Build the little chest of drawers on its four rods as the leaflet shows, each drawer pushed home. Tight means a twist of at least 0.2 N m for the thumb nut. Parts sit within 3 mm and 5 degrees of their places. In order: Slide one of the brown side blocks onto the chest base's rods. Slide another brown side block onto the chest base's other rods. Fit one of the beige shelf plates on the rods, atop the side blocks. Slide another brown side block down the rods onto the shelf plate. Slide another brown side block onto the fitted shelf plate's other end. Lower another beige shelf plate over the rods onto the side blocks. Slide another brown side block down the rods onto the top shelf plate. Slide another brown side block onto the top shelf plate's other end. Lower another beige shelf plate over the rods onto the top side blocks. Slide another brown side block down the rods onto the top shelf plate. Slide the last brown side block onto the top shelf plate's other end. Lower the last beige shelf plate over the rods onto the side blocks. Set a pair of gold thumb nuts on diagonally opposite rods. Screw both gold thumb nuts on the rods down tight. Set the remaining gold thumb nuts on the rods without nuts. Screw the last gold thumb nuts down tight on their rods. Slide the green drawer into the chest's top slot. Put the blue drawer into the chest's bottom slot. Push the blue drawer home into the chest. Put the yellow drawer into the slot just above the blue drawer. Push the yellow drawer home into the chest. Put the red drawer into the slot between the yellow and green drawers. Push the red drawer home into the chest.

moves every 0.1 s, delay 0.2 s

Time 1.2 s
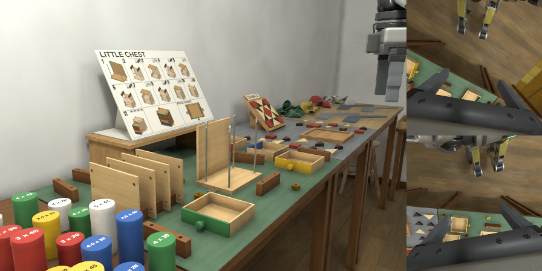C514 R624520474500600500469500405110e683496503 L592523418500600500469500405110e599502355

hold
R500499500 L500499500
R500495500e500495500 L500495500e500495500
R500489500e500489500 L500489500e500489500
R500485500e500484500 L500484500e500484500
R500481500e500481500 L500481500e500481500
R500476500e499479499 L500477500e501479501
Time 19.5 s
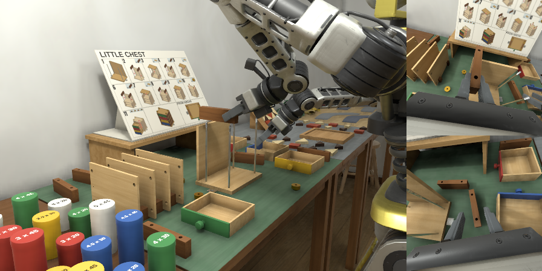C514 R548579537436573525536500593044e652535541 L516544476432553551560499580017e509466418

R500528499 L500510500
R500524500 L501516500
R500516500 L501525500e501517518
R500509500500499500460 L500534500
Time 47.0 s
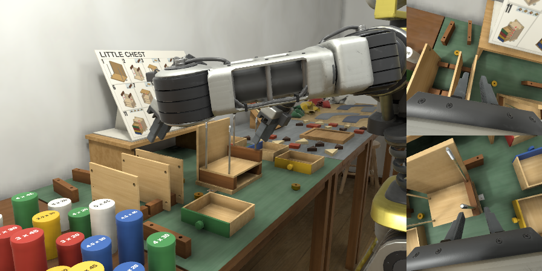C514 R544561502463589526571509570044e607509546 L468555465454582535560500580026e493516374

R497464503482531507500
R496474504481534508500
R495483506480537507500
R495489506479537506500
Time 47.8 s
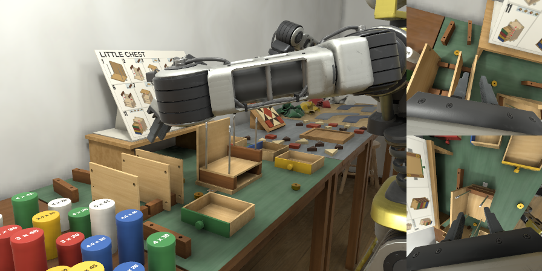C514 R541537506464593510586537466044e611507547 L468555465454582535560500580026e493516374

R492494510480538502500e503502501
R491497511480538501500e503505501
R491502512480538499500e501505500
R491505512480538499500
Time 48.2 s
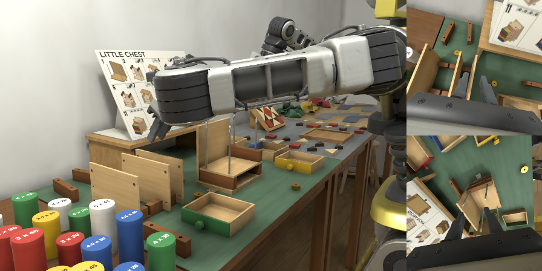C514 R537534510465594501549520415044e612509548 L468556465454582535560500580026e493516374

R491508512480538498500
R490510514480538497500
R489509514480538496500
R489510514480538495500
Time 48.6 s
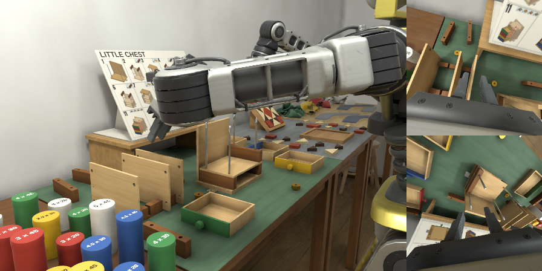C514 R533537516467594492493489401044e612512548 L468555465454582535560500580026e493516374

R488510515481537494500
R488510517481537493500
R488512517481538492500
R487516517481538491500e493505497
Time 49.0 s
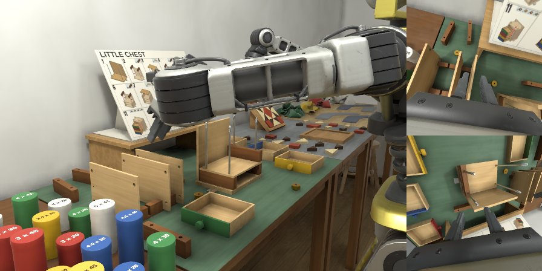C514 R528541522468593483440466428044e611516546 L468555465454582535560500580026e493516374

R487524518482537490500e493508496
R487534519482537489500e493512495
R486542519482537488500
R486545520482536488500
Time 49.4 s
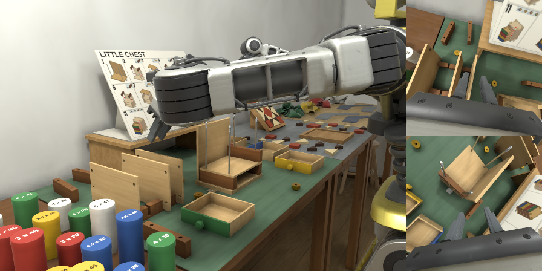C514 R522550530470592474408465484044e607520545 L468555465454582535560500580026e493516374

R486545520483535487500
R487542519484532487500
R490531514489524491500
R493519509494516494500
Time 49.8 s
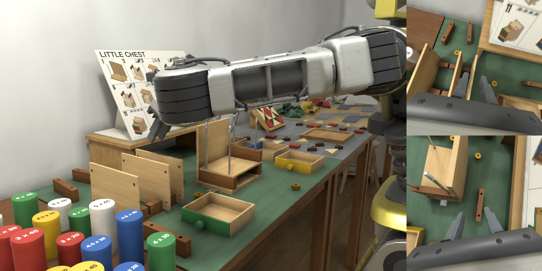C514 R516570538472589465410488542044e599526539 L468555466454582535560500580026e493516374

R497509504497508497500
hold
hold
hold
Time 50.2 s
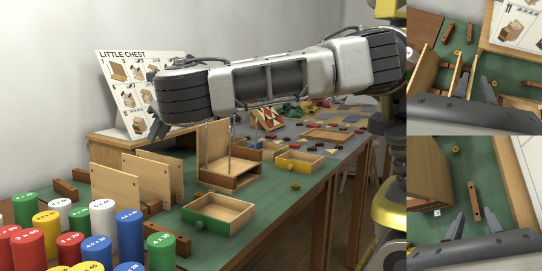C514 R513577542472588462420501560044e596528537 L468555465454582535560500580026e493516374

R499506501
R499514501
R499523500
R499529500
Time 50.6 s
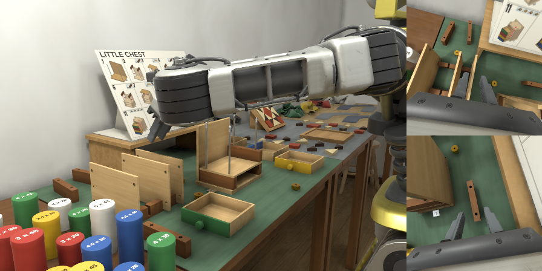C514 R513580542472588462420500560044e595529536 L468555465454582535560500580026e493516374

R499528500
R500524500
R500516500
R500509500
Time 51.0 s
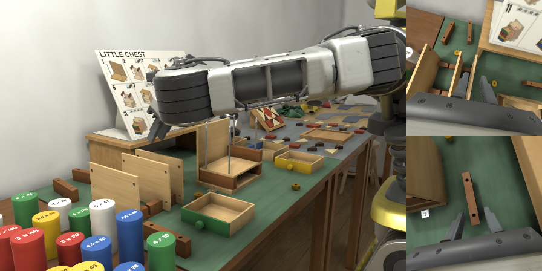C514 R513592542472588462420500560044e593533532 L468555465454582535560500580026e493516374

R500503500
hold
R500500500500500500460
R500500500500500500460
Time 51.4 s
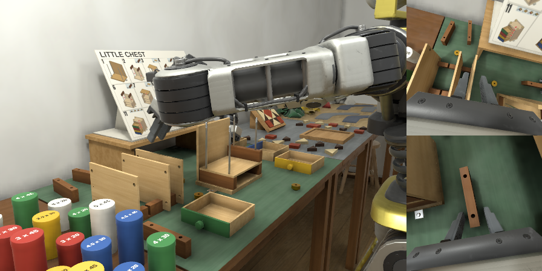C514 R513594542472588462420500560044e592533531 L468555465454582535560500580026e493516374

R500500500500500500465
hold
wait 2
R500494500
R500486500501499500500
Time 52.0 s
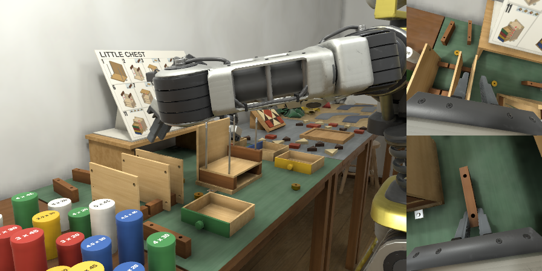C514 R513595542472588462420500560017e592533531 L468555465454582535560500580026e493516374

R501472498501497501500
R502460496502496502500e514486515
R502449495503494503500
R503442493503492503500
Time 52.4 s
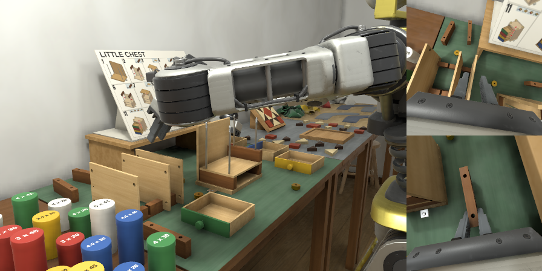C514 R513586541472589463418498558017e596530536 L468555465454582535560500580026e493516374

R503440492504491504500
R504440491504490504500
R505441489505488505500
R506443486508484507500e504474508
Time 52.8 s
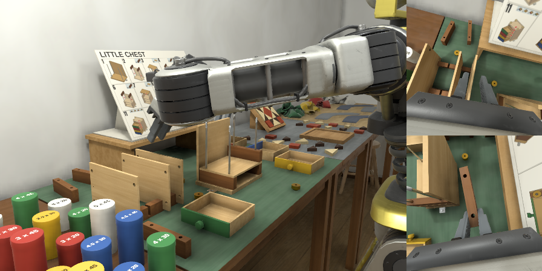C514 R514560538471589465412490547017e600521541 L468555465454582535560500580026e493516374

R508451481511477508500
R510460477514471510500
R511471473516467511500
R512480471517465511500
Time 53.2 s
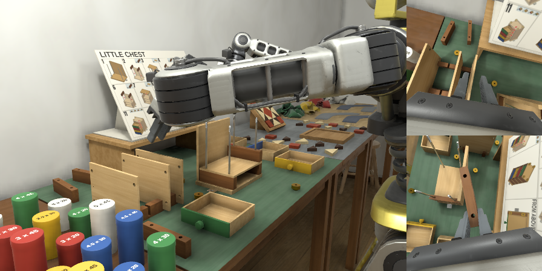C514 R518535530470591471405472510017e602512544 L468555465454582535560500580026e493516374

R512484471518463511500
R511485472519463510500
R509486473519463509500
R508486473518462508500
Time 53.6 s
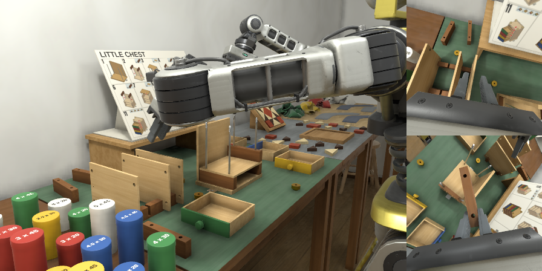C514 R524527517468593480422462451017e604509545 L468555466454582535560500580026e493516374

R508485474519462507500
R507485475520462506500e491486497
R505487476520462505500e491485496
R503489477519462504500e490486495
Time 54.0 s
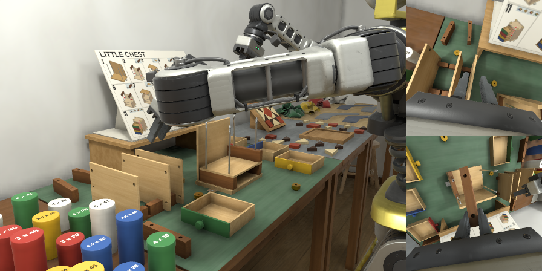C514 R527522507466593487461474411017e601505543 L468555466454582535560500580026e493516374

R502494478519462503500
R501498479520462502500
R500502481520462501500
R498505482520462501500
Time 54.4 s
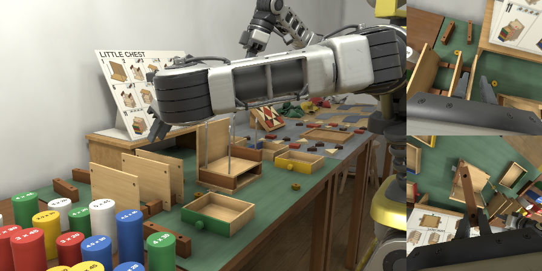C514 R529518497466594496519502402017e596499540 L468555465454582535560500580026e493516374

R497509482521462500500
R496512483521462499500
R494515485521462498500
R493517486520462497500
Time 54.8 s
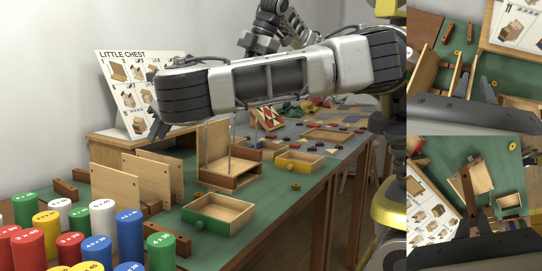C514 R528521489464593505569530434017e590498536 L468555466454582535560500580026e493515374

R492518486521463495500
R492518487521463495500
R491518488521463494500
R490518488521463493500
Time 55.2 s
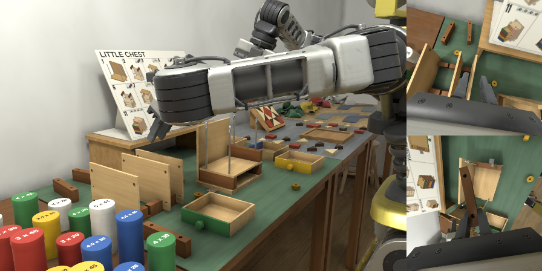C514 R524530482463592515593537502017e584497532 L468555465454582535560500580026e493515374

R489517489521463492500e487492486
R489517490521464491500
R490518491518469492500
R492518493514475493500
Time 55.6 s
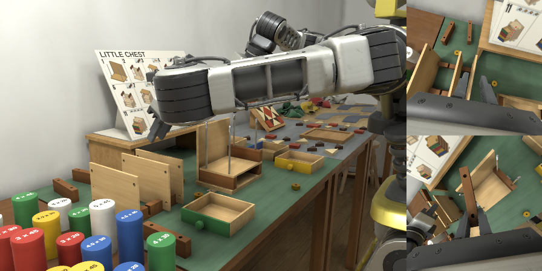C514 R520537478463590523582519555017e578494525 L468555465454582535560500580026e493516374

R495514495509484495500
R498509498504493498500
R500505499
hold
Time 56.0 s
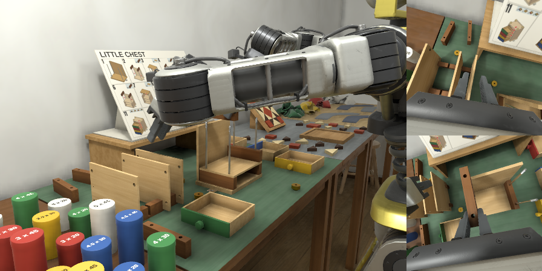C514 R517543475463588528561500579017e575495521 L468555465454582535560500580026e493516374

hold
hold
R500501500 L500507500
R500502500500499500500 L500515500
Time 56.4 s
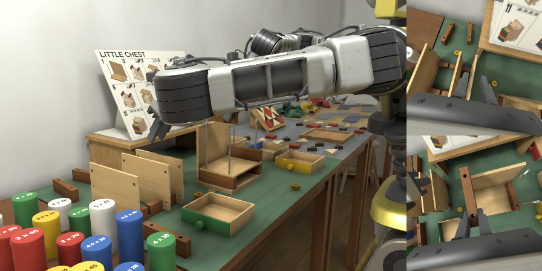C514 R517544475463588528560500580017e575495521 L468555465454582535560500580026e493516374

R500503500 L499526500
R500504500 L499533500
R500509500 L500533500500499500500
R500515500 L500528500
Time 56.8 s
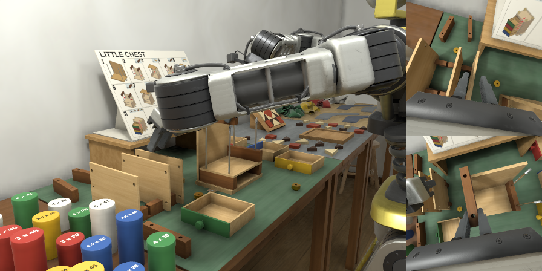C514 R517546475462588528559500580017e575496522 L468566465454582535560500580026e494520374

R500524500 L501519500
R500532500 L500510500500500500474
R500537500 L500504500
R500538500500500501500
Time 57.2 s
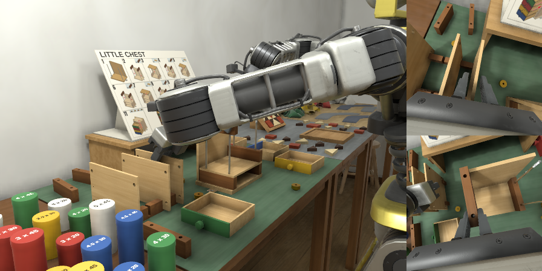C514 R517556475463588528560500580017e574501522 L468575466454582534560500580024e495523375

R500538500
R500538500
R501533500
R501525500
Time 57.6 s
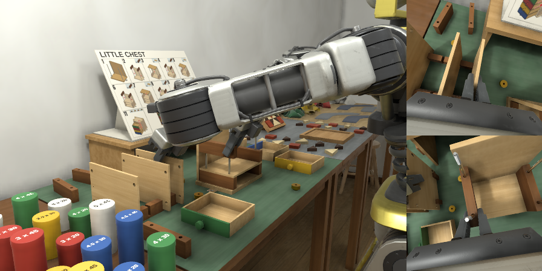C514 R517573475462588528560500580017e574511521 L468575466454582534560500580005e495523375

R500516500
R500508500500500500517
R500503500
hold
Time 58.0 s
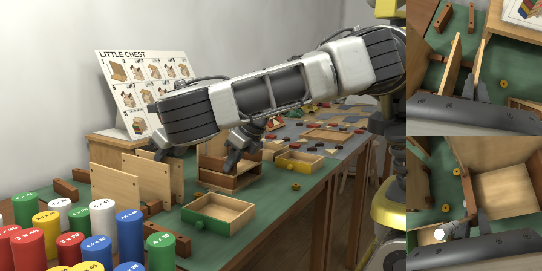C514 R517581475462588528560500580017e574515520 L468575466454582534560500580005e495523375

hold
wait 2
R503494498
R506487496
R509475494
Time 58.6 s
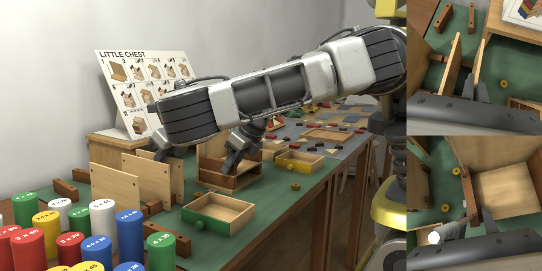C514 R518580474462588528559500580034e574515520 L468575466454582534560500580005e495523375

R512464493e499478502 L500499500
R515455495501499501500 L500495500
R516450497501497502500 L499487500
R519449498501496502500 L499471501
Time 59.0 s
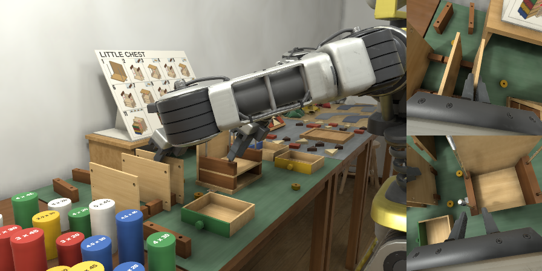C514 R523565472461588528559501581034e574506522 L468574465454582534560500580005e495524375

R524454499501495502500 L500459500
R530465498501493504500 L501449500500501501500
R532477499502491506500 L503446502500502502500
R520486504503488508500 L510454505499506509500e497480505
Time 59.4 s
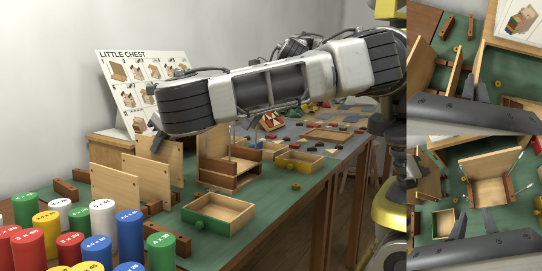C514 R535544471453585525550503586034e579495527 L468554465454581535560500580005e494517374

R504492511504485510500 L518466509497512517500
R490495524503485510500 L527479515496518525500
R484495537503487508500 L535489519496522531500
R487493548503489507500 L539493520496524534500
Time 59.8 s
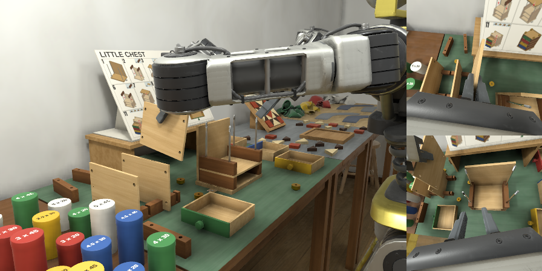C514 R537541476438577518533504594034e590493536 L475542469442571540571519568005e492511377

R495492553502491506500 L541494520496525535500
R504493555501492506500 L542493520496526535500
R511495554502491506500 L543493521496526534500
R518497551503490507500 L544494521496525534500
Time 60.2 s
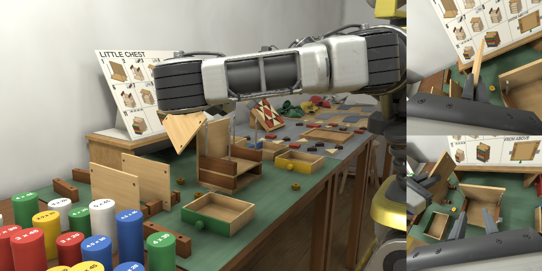C514 R534538499429570510518504598034e619497549 L493539478431540561569562537005e492514384

R521499549503490507500 L546495520496525535500
R515501545502489507500 L547500520496525535500
R506503541502490507500 L545506519496524534500
R498504532502493505500 L539514516497521529500
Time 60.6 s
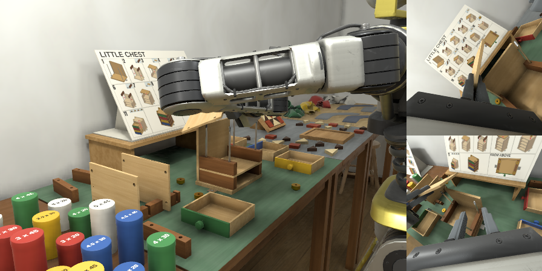C514 R541537521421562500502502600034e650501549 L513538488446512583536593510005e492515393

R494502521501496503500 L532519513497518523500
R495501510501498501500 L520517508498511514500e501501511
L509511503499505507500
L503505501
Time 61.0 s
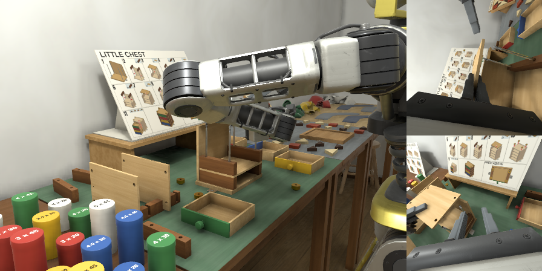C514 R539538531418557495494500600034e655503548 L527544494467500595502600500005e493517400

hold
hold
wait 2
L499499500
hold
